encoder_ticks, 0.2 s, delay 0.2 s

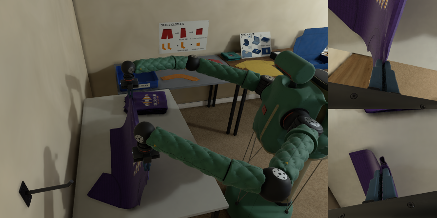R joints 102 23 -93 55 -82 98 -69, 1024 -193 274, 0 0 -100, -98 -19 0, 4. L joints 106 49 -94 77 98 -99 -51, 903 429 275, 0 0 -100, -98 -19 0, 4. Torso joints 537. Base. Camera 856 1110 1068, -4 -82 -57, -100 4 0
3214,2315,995,2672,1111,3160,1259,4,3251,2608,974,2928,3161,922,1472,4,537,0,0,2048

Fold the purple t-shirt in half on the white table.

3210,2352,997,2744,1101,3130,1293,2,3247,2634,976,2982,3142,946,1498,1,537,0,0,2048
